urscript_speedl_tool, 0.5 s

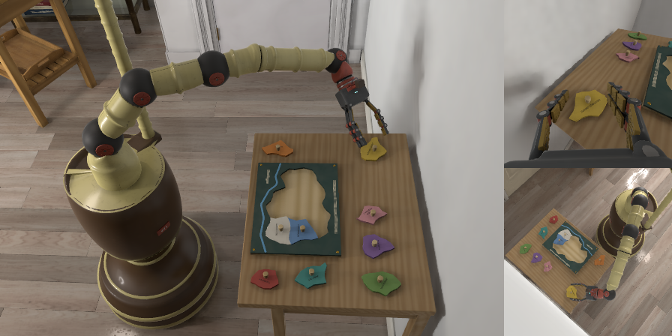R 304 1174 1084, 40 57 -72, -87 -1 -49, 82. Camera 1239, -6 77 64, 100 8 0

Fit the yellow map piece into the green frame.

speedl(in_tool([-0.030, -0.004, 0.034, -0.01, 0.00, 0.00]), a=5)
rq_move(200)
